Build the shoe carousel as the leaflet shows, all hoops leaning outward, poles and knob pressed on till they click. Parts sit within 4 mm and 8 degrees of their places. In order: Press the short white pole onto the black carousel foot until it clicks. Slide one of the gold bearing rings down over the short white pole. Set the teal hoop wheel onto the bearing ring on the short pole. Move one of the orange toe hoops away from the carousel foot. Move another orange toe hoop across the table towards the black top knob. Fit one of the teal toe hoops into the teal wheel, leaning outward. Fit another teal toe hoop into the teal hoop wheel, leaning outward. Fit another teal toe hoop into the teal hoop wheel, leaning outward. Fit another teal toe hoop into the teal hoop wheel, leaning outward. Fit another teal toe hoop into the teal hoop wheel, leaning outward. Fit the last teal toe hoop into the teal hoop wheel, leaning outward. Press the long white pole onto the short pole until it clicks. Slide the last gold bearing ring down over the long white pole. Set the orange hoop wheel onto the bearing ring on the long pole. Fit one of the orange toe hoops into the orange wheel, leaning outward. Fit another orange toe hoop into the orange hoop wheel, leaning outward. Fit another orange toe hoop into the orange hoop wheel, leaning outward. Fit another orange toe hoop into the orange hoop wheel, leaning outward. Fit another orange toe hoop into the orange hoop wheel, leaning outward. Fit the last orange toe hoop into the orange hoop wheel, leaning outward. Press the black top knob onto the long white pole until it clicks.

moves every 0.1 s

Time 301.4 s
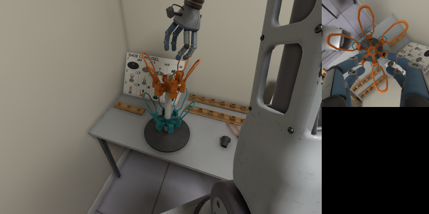C544 R512561390473596498450488586054t518465646i518535646m482535646r482465646e532476300 E481544

R534474521508518497500
R538484520506519497500
R543493518505520497500
R544505516502520497500
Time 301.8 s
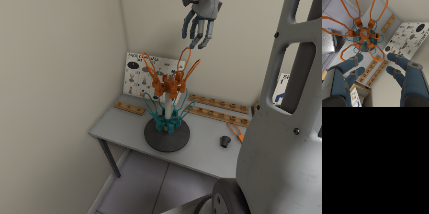C544 R528555398479597512474482595054t518465646i518535646m482535646r482465646e535475297 E481544

R544516513499520498500
R543525510497520498500
R542532507496519498500
R539536504495519499500
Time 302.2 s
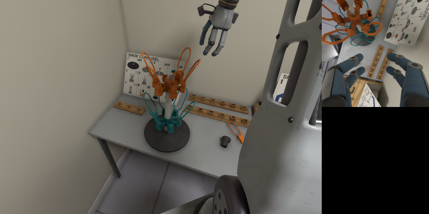C544 R546566402484598513501487599054t518465646i518535646m482535646r482465646e540477303 E481544

R537540503494519499500
R536542501494520498500
R534545500494520498500
R533546498494519498500
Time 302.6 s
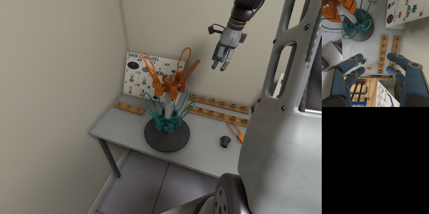C544 R561584402489599508528495596054t518465646i518535646m482535646r482465646e546482311 E481544

R532547497494519498500
R532548497494519498500
R531549496495520498500
R530551495495520498500
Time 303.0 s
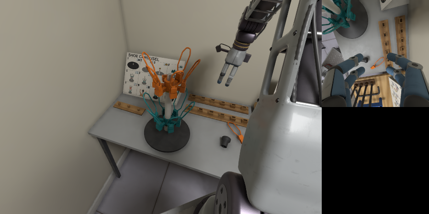C544 R573604400492600502553502585054t518465646i518535646m482535646r482465646e553490321 E481544

R529551494495519497500
R529552494495519497500
R528551494496519497500
R528552494497520497500
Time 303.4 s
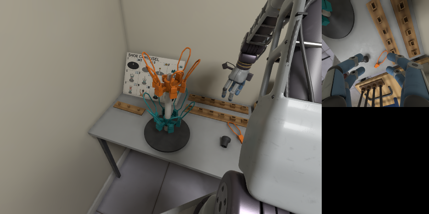C545 R585625397496600497574505567054t518465646i518535646m482535646r482465646e561500330 E481544

R527552493497520497500
R527552492497520496500
R526552492498520496500
R524552492499519496500
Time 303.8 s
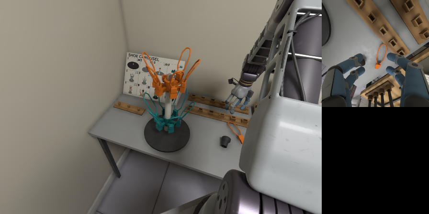C545 R596646394499600494590503543054t518465646i518535646m482535646r482465646e569512338 E481544

R523551492499519496500
R520546493499517497500
R515537494500513498500
R509523496501508498500
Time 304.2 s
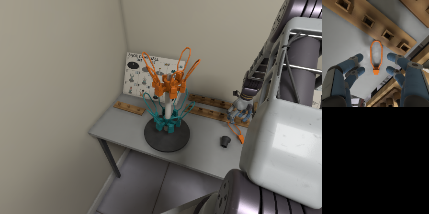C545 R603663391501600493597501524054t518465646i518535646m482535646r482465646e576525343 E481544

R503510498500504499500
R500502500500501499500
hold
hold
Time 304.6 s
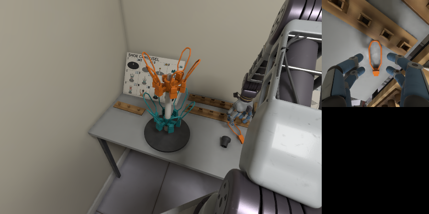C544 R604665391502600493598499521054t518465646i518535646m482535646r482465646e577527344 E481544

R500500500
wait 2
R500511500
R501522500
R501528499500499501500
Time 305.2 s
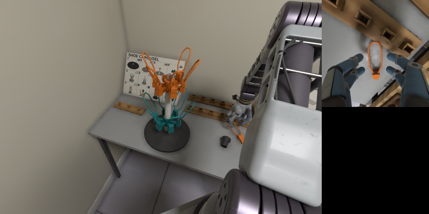C545 R604671391502600493598499521054t518465646i518535646m482535646r482465646e577530345 E481544

R501525499
R500521499501500500500
R500517499
hold
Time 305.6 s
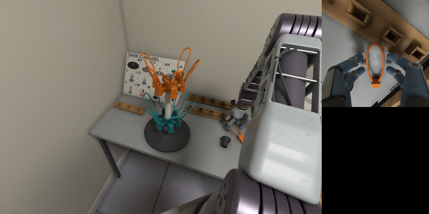C544 R604679390502600494598500521054t518465646i518535646m482535646r482465646e579537348 E481544

R500504500
R500500500
Rt500503500i500497500m500497500r500503500
Rt500505500i500496500m500495500r500505500
